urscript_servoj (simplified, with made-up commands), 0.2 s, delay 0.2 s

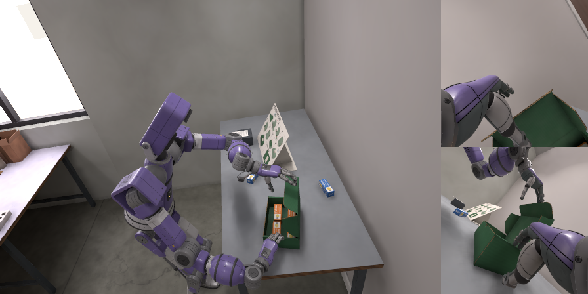R joints 51 14 -5 54 99 -74 -96, 565 -96 60, 26 67 -70, 23 66 71, 65, tips 15 7 124, 21 86 125, 4 87 125, -12 87 122. L joints 87 32 -65 112 13 -80 65, 600 53 290, 49 -3 -87, -87 5 -49, 96, tips 15 12 123, 21 -105 124, 4 -106 125, -12 -107 122. Torso joints 468. Base. Camera 724 -889 1226, -31 76 -58, 95 25 -17
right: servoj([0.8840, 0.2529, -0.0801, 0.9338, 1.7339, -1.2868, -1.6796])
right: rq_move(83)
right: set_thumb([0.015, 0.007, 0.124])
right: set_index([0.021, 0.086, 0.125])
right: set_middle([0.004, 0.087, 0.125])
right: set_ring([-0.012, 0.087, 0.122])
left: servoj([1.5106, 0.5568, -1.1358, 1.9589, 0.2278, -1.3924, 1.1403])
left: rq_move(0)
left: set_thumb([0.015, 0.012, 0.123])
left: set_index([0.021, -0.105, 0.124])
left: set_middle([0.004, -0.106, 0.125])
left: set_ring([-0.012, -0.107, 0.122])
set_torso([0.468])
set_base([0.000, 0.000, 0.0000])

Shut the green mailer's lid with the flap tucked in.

right: servoj([0.8896, 0.2537, -0.0970, 0.9049, 1.7037, -1.2750, -1.6763])
right: rq_move(122)
right: set_index([0.020, 0.080, 0.125])
right: set_middle([0.004, 0.063, 0.120])
left: servoj([1.7050, 0.3689, -1.0856, 1.5172, 0.5562, -1.4242, 0.9439])
left: set_ring([-0.013, -0.106, 0.122])
